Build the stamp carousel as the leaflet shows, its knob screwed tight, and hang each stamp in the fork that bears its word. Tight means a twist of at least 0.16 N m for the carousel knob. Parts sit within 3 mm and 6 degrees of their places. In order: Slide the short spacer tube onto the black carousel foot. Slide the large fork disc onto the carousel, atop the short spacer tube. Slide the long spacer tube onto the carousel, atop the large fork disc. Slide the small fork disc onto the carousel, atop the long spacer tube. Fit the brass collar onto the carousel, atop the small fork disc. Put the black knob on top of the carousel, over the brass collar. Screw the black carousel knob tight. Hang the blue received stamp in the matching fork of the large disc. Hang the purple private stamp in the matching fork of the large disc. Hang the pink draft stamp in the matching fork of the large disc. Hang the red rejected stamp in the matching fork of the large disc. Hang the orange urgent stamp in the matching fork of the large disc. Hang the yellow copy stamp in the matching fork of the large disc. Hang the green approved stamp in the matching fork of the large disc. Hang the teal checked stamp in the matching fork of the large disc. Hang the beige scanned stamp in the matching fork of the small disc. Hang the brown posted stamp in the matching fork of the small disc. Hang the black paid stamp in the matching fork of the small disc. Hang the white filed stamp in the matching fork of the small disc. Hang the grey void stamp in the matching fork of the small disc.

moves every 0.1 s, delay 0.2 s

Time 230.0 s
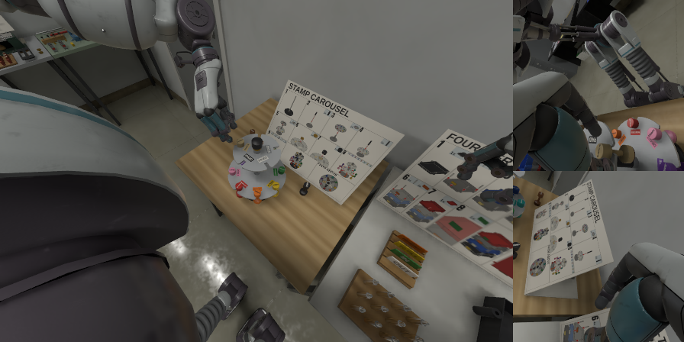C556 R615575296510599503472500596016t521533653i523583654m509555593e643561167 L482588348545589492511503599019t521469653i523414655m509446593e368504342 E544557

L492510522500483505500
L497513525500483505500
L504518527500483505500
L510521530500483505500
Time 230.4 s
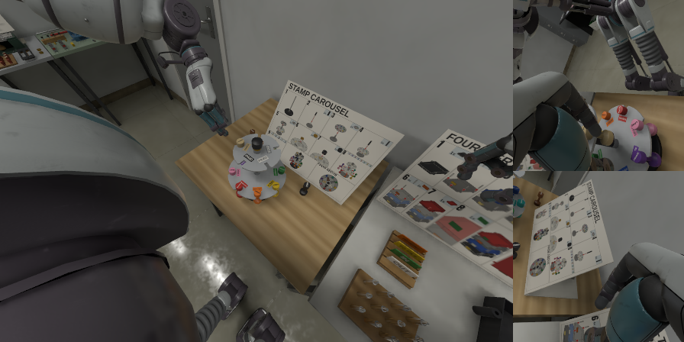C556 R615575296510599503472500596016t521533653i523583654m509555593e643561167 L477592358539592503485504599019t521469653i523414655m509446593e367493336 E544557

L515523532499483504500e509520519
L519525534500483504500e510526521
L521526535500483505500e510534522
L522525533499483504500
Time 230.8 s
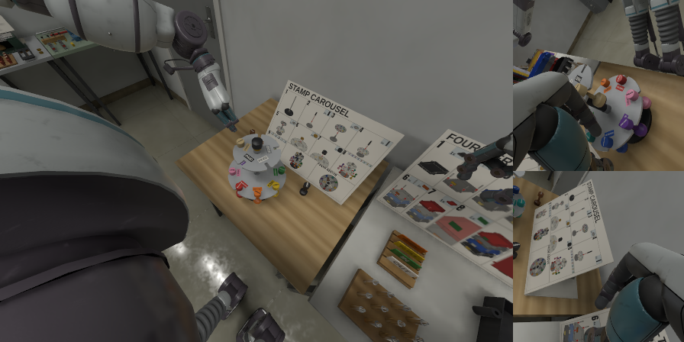C556 R615575296511599503472500596016t521533653i523583654m509555593e643561167 L481601371530595510460503591019t521469653i523414655m509446593e370499342 E544557

L520521529499485503500
L518518525500486503500
L515515522500488503500
L513513518499489502500e499579499
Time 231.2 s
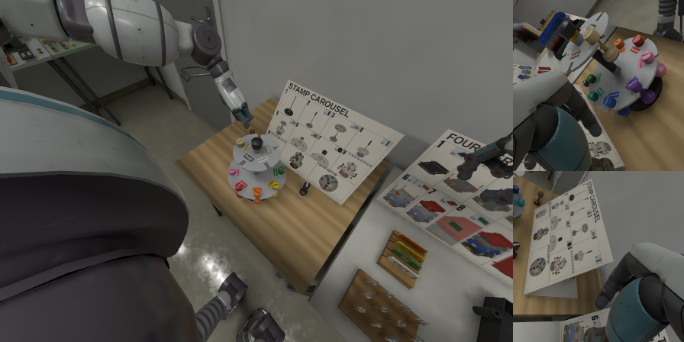C556 R615575296511599503472500596016t521533653i523583654m509555593e643561167 L489611385521597514439502579019t521469653i523414655m509446593e373518350 E544557

L511512517499490502500e504567498
L512509517500491502500e509546501
L512511515500491502500e511536502
L514511516500490502500e513531503
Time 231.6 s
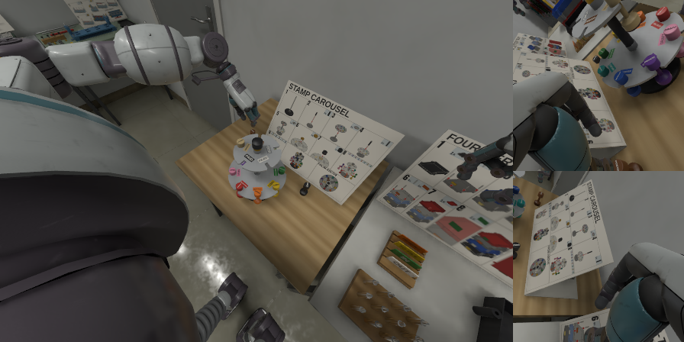C556 R615575296511599503472500596016t521533653i523583654m509555593e643561167 L494617393515598514427501568019t521469653i523414655m509446593e374548351 E544557

L512510514499491502500e513524504
L509507510499494501500
L506504505500496500500
hold
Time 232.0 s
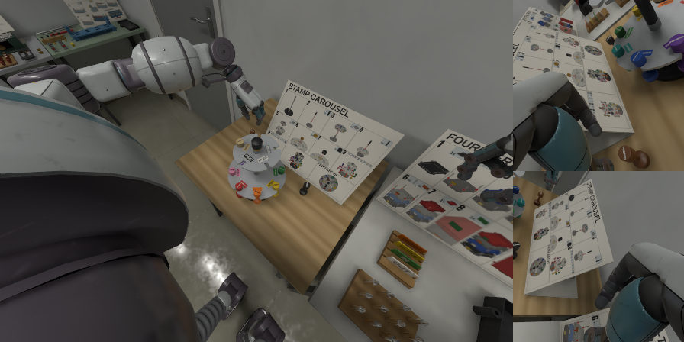C556 R614575296511599503472500596016t521533653i523583654m509555593e643561167 L499622399510598514419500558019t521469653i523414655m509446593e379562353 E544557

L500500500
hold
hold
hold
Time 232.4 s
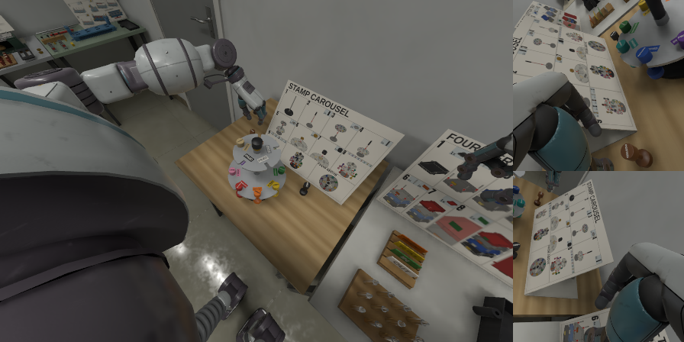C556 R615575296511599503472500596016t521533653i523583654m509555593e643561167 L500622400510598514417500556019t521469653i523414655m509446593e380564353 E544557

L498505499
L497511496
L496517495
L496521495
L497522496
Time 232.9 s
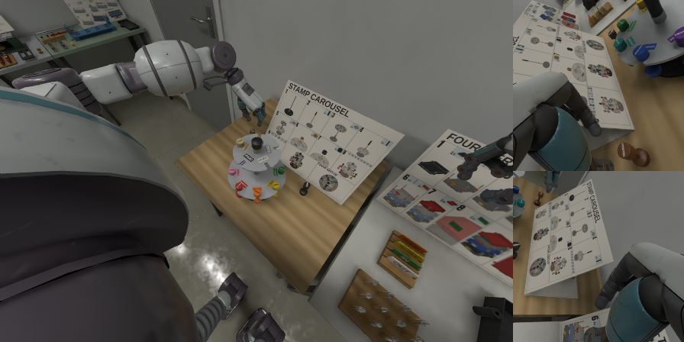C556 R614575296510599503472500596016t521533653i523583654m509555593e643561167 L499625399510598514417500556019t521469653i523414655m509446593e379564352 E544557

L498519497i500501500
L499513499t500496500i500504500
L499508500t500493500i500508500
Lt500490500i501510500
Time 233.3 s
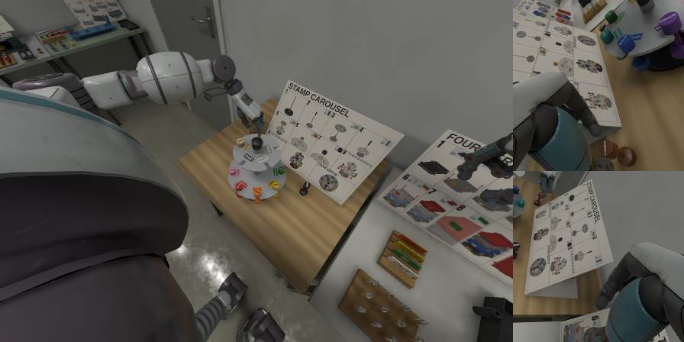C556 R615575296510599503472500596016t521533653i523583654m509555593e643561167 L498634398510598514417500556019t521469653i523414655m509446593e379566351 E544557

L500501499t501496499i501505499m500500499
Lt501487497i502513496m500500496
Lt502478493i504522492
Lt502476492i504523491m500500496
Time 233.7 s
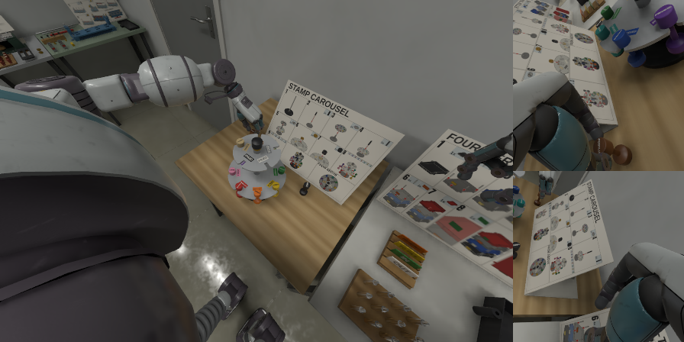C556 R615575296511599503472500596016t521533653i523583654m509555593e643561167 L498636398510598515417500556008t522462653i523422655m509446593e379567350 E544557

Lt503476492i504524491m500500496
L500499500m500500496
L500494500m500500496
L501488498m500500496
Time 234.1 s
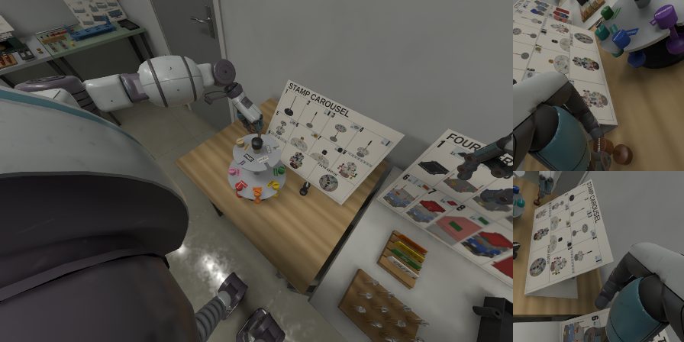C556 R615575296511599503472500596016t521533653i523583654m509555593e643561167 L498636397510598515417500556006t521461652i524423654m509446588e379567350 E544557

L503479492500499500500
L504471484500498500500m500500496
L506465475500497500500
L509461468500496500500
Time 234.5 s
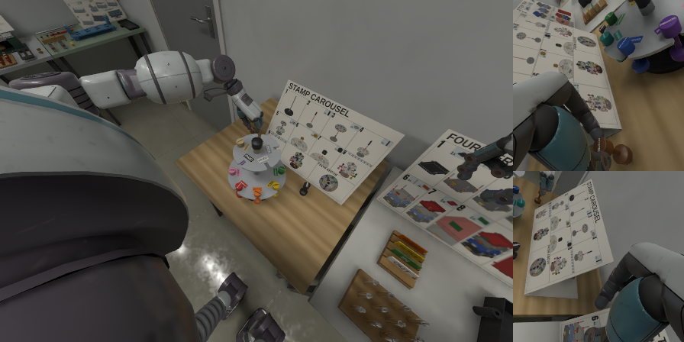C556 R615575296511599503472500596016t521533653i523583654m509555593e643561167 L498631396510598515417500556006t521461652i524423654m509446583e377564351 E544557

L510460466499495500500t504476492m500499498
L509459467499495500500
L509459467499495500500e498427500
L510460467499496499500e500432497
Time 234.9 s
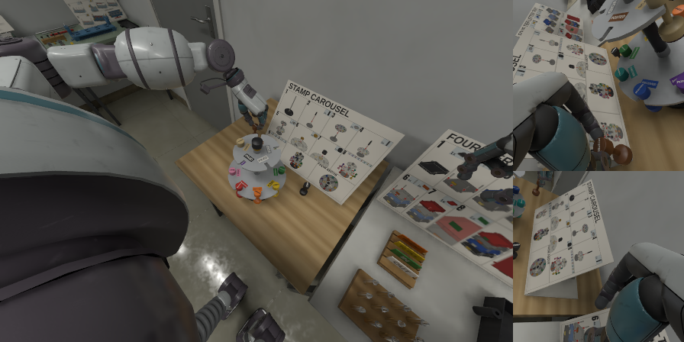C556 R615575296510599503472500596016t521533653i523583654m509555593e643561167 L502614384508598516414499550006t521461652i524423654m509445580e373545351 E544557

L509464468499496499500
L507469469500496499500
L504479472499497499500
L501487477499498500500
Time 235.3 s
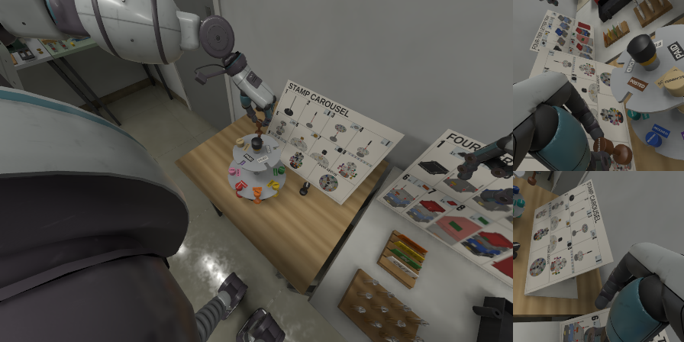C556 R615575296511599503472500596016t521533653i523583654m509555593e643561167 L505597369507598516410499544006t521461652i524423654m509445579e373516351 E544557

L500495485
L500498492
L500500497
hold
